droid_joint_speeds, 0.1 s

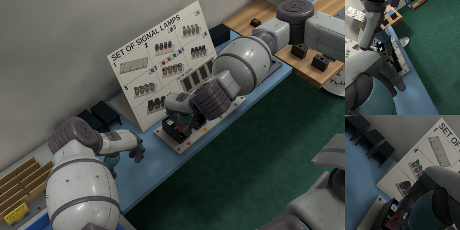R joints 103 14 -90 114 38 -106 88, 617 129 124, 3 -19 -98, 100 3 3, 0, tips 22 48 153, 30 69 154, 6 68 155. L joints 110 77 -88 105 122 -70 -71, 597 381 166, 1 0 -100, 1 100 0, 62, tips 21 -16 153, 30 -99 155, 5 -99 155. Torso joints 441. Base. Camera 62 722 1173, 44 -44 -78, -71 -71 0

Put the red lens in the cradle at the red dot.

[-0.03, 0.00, -0.02, -0.03, -0.03, 0.03, -0.01, 1.00, 0.000, 0.000, 0.000, 0.000, 0.000, 0.000, 0.000, 0.000, 0.000, 0.00, 0.00, 0.00, 0.00, 0.00, 0.00, 0.00, 0.48, 0.000, 0.000, 0.000, 0.000, 0.000, 0.000, 0.000, 0.000, 0.000, 0.000, 0.000, 0.000, 0.00]
